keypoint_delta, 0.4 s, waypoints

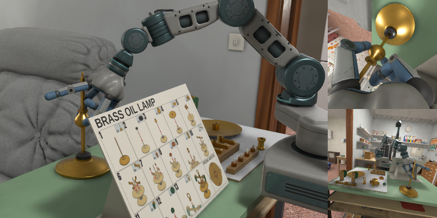R -203 347 1109, -49 86 -18, 44 6 -89, 39, tips 0 -52 157, -24 0 99, 0 6 151, -126 0 136. Base. Camera 498, 1 26 96, 100 -4 0

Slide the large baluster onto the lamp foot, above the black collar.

R499565511509501465507499498t500512498i500500500m500487492r500500500 B500500500
